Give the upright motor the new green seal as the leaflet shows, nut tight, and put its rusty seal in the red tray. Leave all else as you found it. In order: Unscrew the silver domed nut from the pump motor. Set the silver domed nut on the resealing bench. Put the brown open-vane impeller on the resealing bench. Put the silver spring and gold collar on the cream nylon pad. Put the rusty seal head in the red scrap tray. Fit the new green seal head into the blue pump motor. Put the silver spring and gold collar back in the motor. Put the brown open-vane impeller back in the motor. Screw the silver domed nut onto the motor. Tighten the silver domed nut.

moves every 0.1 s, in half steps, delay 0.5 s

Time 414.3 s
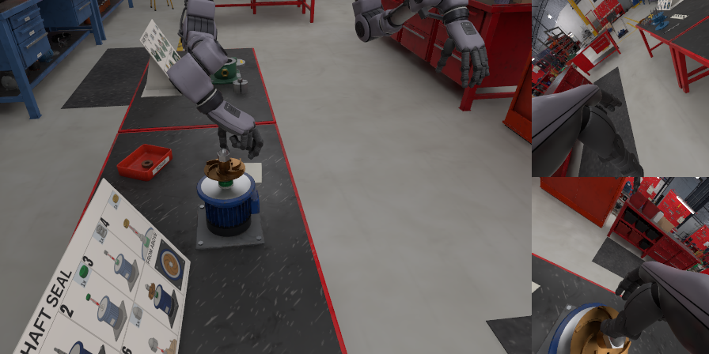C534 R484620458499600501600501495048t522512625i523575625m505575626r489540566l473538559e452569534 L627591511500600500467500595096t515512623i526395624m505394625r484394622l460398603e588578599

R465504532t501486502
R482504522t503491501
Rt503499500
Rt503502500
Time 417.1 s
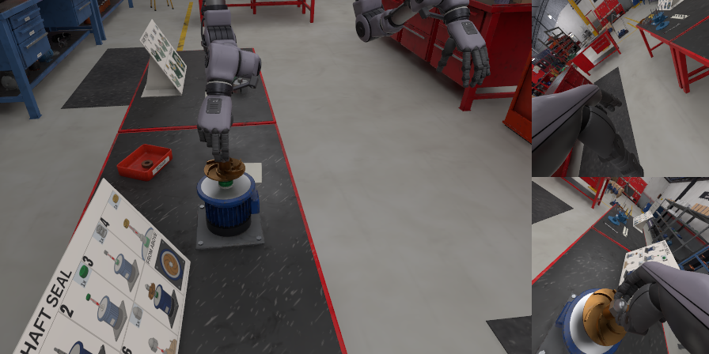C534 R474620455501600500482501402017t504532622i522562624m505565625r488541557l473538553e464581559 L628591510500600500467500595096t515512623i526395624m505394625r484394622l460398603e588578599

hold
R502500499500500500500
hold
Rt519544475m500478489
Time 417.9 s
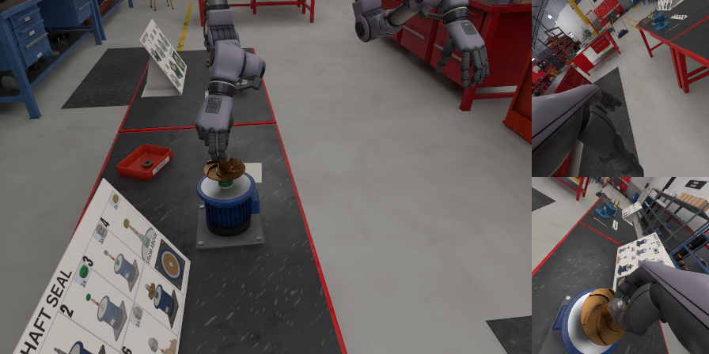C534 R474620455500600500479500402018t510530623i522564625m505563625r488543556l472540550e465581559 L627591510500600500467500595096t515512623i526395624m505394625r484394622l460398603e588578599

R504500499t500500499
R504502499502502501500t501500500i500501500m500501500
Rt502500500i500501500
Rt502498500i500504500m500503499
R502500501t504493500i501507500m500508499r500498504l500499503
R502494501t506489500i501510500m500512499r500497506l500499504
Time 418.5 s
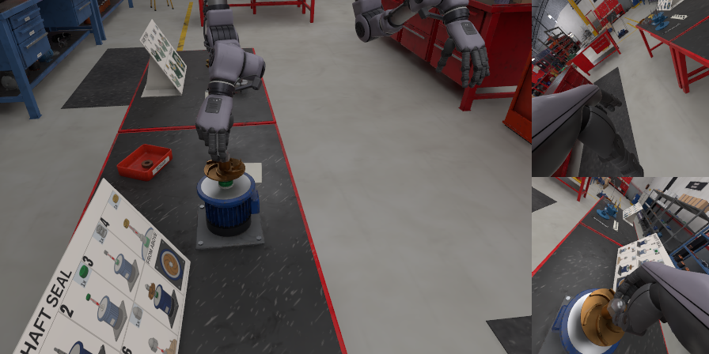C534 R474619455500600500479500402020t509529623i522564625m505563625r488543556l472540550e465581559 L627591510500600500467500595096t515512623i526395624m505394625r484394622l460398603e588578599

R500480500m500509500r500497507l500499504
R500466500t502497501m500503501r500499505l500499505
R500454500i500500501r500500504l500499504
R498450506500494500500i500499500l500499504
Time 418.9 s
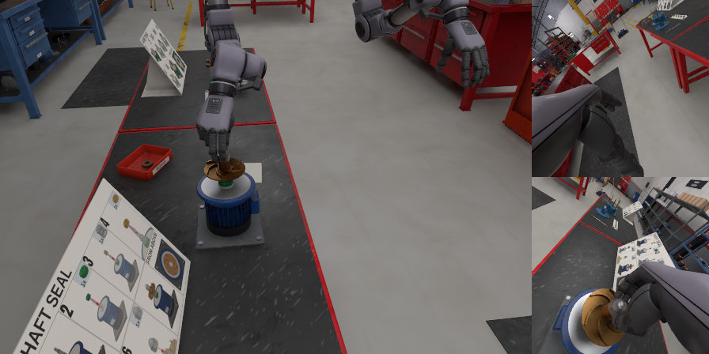C534 R474620455500600501478500402025t509526623i522567625m505566625r488543556l472540550e465581558 L627591510500600500467500595096t515512623i526395624m505394625r484394622l460398603e588578599

R493448521500482500500t500501500
R484448539500472500500r500500501
R478448554501464498500
R477452564502462499500
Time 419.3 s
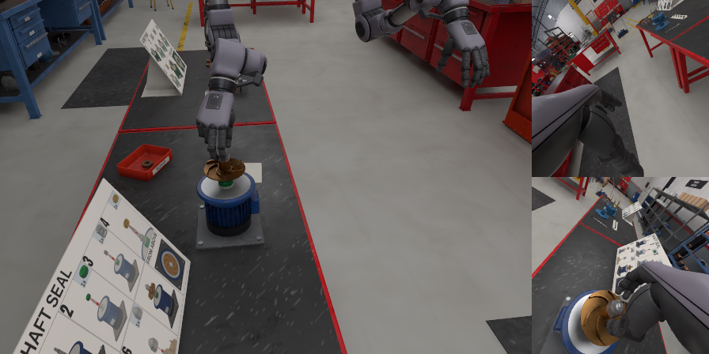C534 R474616455500600500478500402045t515516624i523577625m505577625r489540563l473539555e465580558 L627591510500600500467500595096t515512623i526395624m505394625r484394622l460398603e588578599

R476454568502460501500
R477458566500462500500
R479464558501466498500
R483470549502472499500
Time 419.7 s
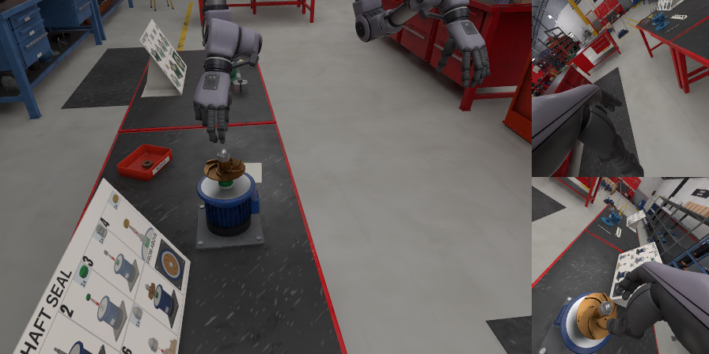C534 R473605459500600500489500401042t515518624i523576625m505576626r489540566l473538559e462581560 L627591510500600500467500595096t515512623i526395624m505394625r484394622l460398603e589578599

R489480534502480499500
R494488521502488499500
R496496509
hold
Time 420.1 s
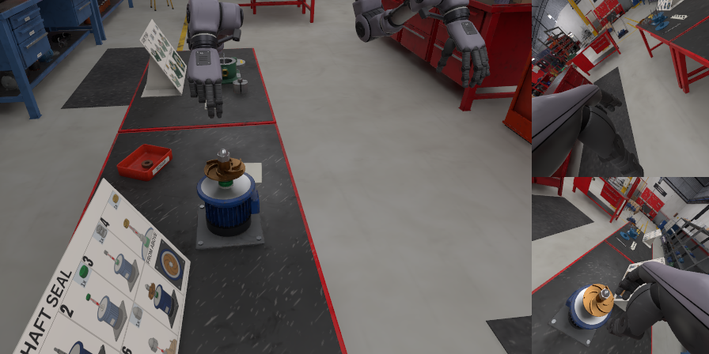C534 R468595473500600500516500401042t515518624i523576625m505576626r489540566l473538559e447582567 L627591510500600500467500595096t515512623i526395624m505394625r484394622l460398603e589578599

R500500500500500500500
hold
hold
hold
